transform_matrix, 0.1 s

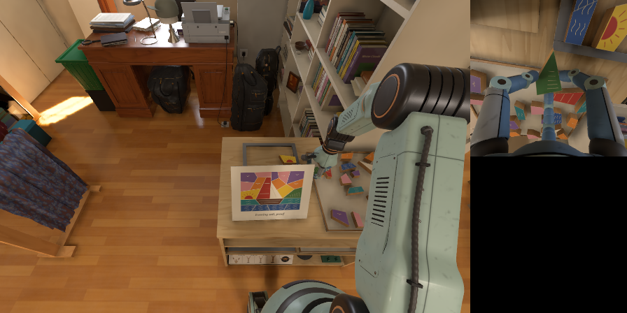R 506 -145 78, 0 0 -100, 93 -36 0, 37, tips 0 -27 146, 23 13 146, -23 13 147. Base. Camera 44 209 798, 60 -1 -80, -1 -100 0
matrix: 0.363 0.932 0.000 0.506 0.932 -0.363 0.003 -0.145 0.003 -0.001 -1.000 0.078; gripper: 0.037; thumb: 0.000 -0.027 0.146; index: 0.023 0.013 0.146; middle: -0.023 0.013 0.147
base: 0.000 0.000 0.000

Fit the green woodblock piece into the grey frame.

matrix: 0.031 1.000 -0.001 0.531 1.000 -0.031 0.003 -0.092 0.003 -0.001 -1.000 0.077; gripper: 0.022; thumb: 0.000 -0.020 0.143; index: 0.016 0.009 0.143; middle: -0.015 0.008 0.144
